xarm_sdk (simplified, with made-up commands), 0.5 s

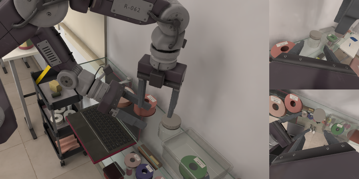R 489 -368 162, -1 0 -100, 54 -84 0, 75. L 505 -305 71, 64 -66 -40, -72 -70 1, 79. Camera 137 -739 615, 47 63 -61, 83 -55 6
right.set_servo_cartesian([488.7, -367.8, 162.2, -179.8, 0.4, 33.0])
right.set_gripper_position(582)
left.set_servo_cartesian([504.9, -305.2, 70.6, 179.0, -66.3, -44.9])
left.set_gripper_position(613)

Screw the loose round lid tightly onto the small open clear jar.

finish()
